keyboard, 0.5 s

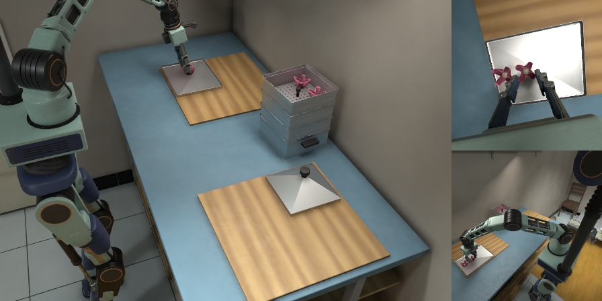R -169 910 1616, 19 98 9, 44 0 -90, 43. Base. Camera 1822, 0 65 76, 100 0 0

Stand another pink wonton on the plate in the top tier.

> d1 r16 s2 x3
